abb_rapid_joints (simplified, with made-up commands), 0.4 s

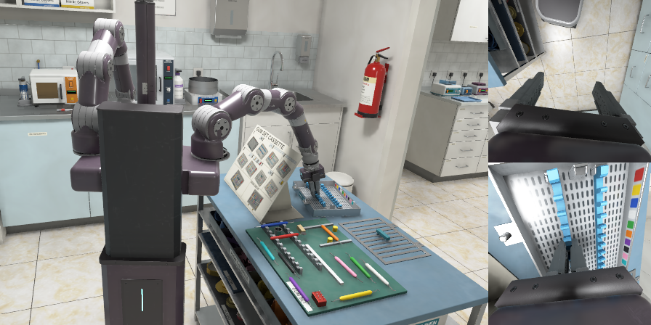R joints 55 66 19 60 -18 22 134, 353 -649 33, 4 -27 -96, 12 -96 27, 11. L joints -7 17 24 112 0 26 7, 386 148 199, 0 0 -100, 0 100 0, 94. Torso joints 833. Base. Camera -1230 -186 776, 93 -9 -36, -7 -100 7
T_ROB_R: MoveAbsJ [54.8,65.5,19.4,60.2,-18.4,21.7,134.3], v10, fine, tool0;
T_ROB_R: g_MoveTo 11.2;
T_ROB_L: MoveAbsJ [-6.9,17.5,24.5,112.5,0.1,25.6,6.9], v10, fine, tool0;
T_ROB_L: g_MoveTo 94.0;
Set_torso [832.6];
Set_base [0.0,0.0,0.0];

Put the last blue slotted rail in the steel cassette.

T_ROB_R: MoveAbsJ [55.1,65.9,18.9,60.6,-15.5,21.5,131.5], v10, fine, tool0;
T_ROB_R: g_MoveTo 0.3;
T_ROB_L: MoveAbsJ [-6.9,17.6,24.5,112.4,0.1,25.6,6.8], v10, fine, tool0;
Set_base [0.1,0.0,0.0];
